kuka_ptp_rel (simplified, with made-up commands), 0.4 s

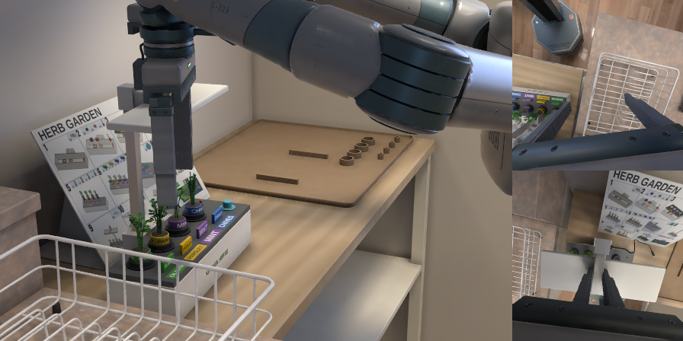R joints 110 -1 -93 50 -73 100 68, 707 40 351, 0 0 -100, -27 -96 0, 21. L joints 113 53 -95 87 103 -104 35, 624 400 331, 0 0 -100, 0 100 0, 128. Torso joints 720. Base. Camera 440 1409 697, 7 -94 -33, -100 -7 -2

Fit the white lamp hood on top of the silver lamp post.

R: PTP_REL {A1 -0.19, A2 0.11, A3 -0.05, A4 0.30, A5 -0.09, A6 -0.22, A7 0.14}
R: GRIP(12.0)
